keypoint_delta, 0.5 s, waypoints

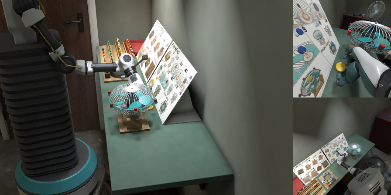R 0 792 1381, 48 87 -9, 7 -14 -99, 36, tips 15 11 112, 15 82 113, 6 44 75, -10 40 66, -21 39 60. Base. Camera 848, 0 50 87, 100 1 0

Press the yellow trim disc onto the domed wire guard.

R482537482535479500506494492t500500500m500499499r500500500l500500499 B500500500
